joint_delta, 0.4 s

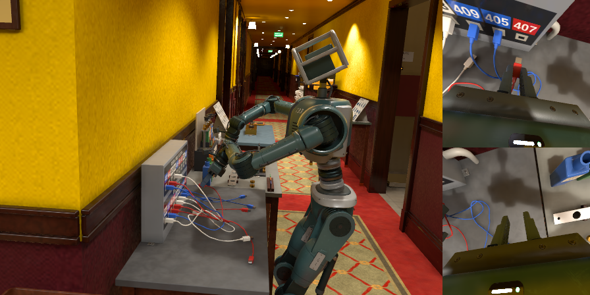R joints 98 62 -112 119 68 -65 62, 459 -267 160, 34 0 -94, 0 -100 0, 29. L joints 61 5 -82 86 27 -85 79, 518 -56 101, 56 0 -83, 0 -100 0, 15. Torso joints 443. Base. Camera 287 1739 645, 8 -98 -20, -99 -9 4

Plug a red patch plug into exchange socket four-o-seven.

L497485503423495558472485 B500500500
